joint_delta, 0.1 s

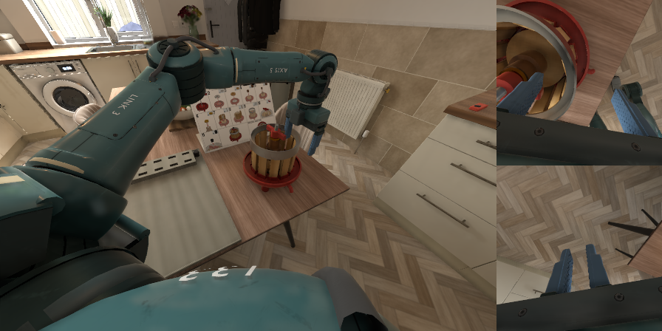R joints 121 64 -101 110 -72 101 -134, 399 -299 277, 0 0 -100, 0 100 0, 20. L joints 105 14 -105 65 -72 87 16, 561 79 205, 0 0 -100, -53 -85 0, 94. Torso joints 334. Base. Head 26 43. Camera 104 36 507, 66 32 -68, 43 -90 0

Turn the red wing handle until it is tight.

L500500500499500501500500 B500500500 E499500
